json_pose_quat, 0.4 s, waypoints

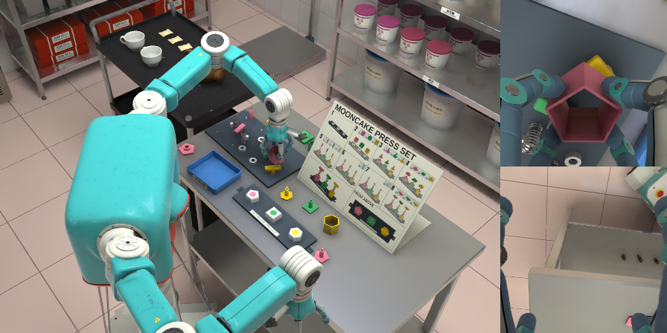R 431 -391 214, 0 0 -100, 0 100 0, 126, tips 0 -73 123, 72 0 123, 0 72 123, -72 0 123. L 443 309 89, 0 0 -100, 20 -98 0, 44, tips 0 27 123, 27 0 122, 0 -30 123, -30 0 123. Base. Camera 313 -1009 1339, 2 71 -71, 100 -4 -1
{"right": {"position": [0.431, -0.391, 0.214], "rotation": [0.001, 0.000, -1.000, 0.000], "gripper": 0.126, "thumb": [0.000, -0.073, 0.123], "index": [0.072, 0.000, 0.123], "middle": [0.000, 0.072, 0.123], "ring": [-0.072, 0.000, 0.123]}, "left": {"position": [0.443, 0.309, 0.089], "rotation": [0.000, -0.995, -0.099, -0.001], "gripper": 0.044, "thumb": [0.000, 0.027, 0.123], "index": [0.027, 0.000, 0.122], "middle": [0.000, -0.030, 0.123], "ring": [-0.030, 0.000, 0.123]}, "base": [0.000, 0.000, 0.000]}

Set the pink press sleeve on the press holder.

{"left": {"position": [0.351, 0.172, 0.101], "rotation": [0.002, -0.995, -0.098, -0.002], "gripper": 0.028, "thumb": [0.000, 0.017, 0.119], "index": [0.013, -0.002, 0.117], "middle": [-0.002, -0.012, 0.116], "ring": [-0.012, -0.002, 0.116]}}
